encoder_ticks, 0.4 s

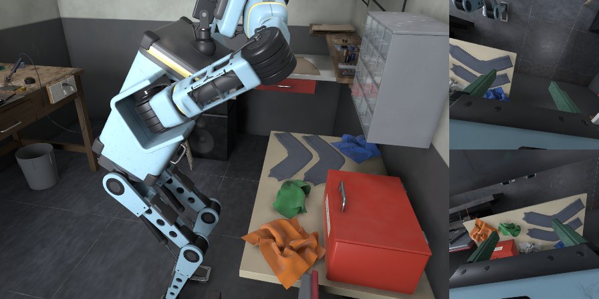R joints 150 10 -73 110 -55 99 -73, 299 12 357, 0 0 -100, 0 100 0, 110. L joints 56 118 2 120 126 -100 27, 316 431 349, 0 0 -100, 0 100 0, 110. Torso joints 340. Base. Camera 431 -1013 672, -19 85 -49, 97 22 0
3758,2164,1220,3299,1417,3177,1217,110,2687,3385,2069,3408,3485,910,2359,110,340,0,0,2048

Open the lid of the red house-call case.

3747,2245,1194,3337,1375,3171,1269,67,2687,3385,2069,3408,3485,910,2359,110,340,0,0,2048
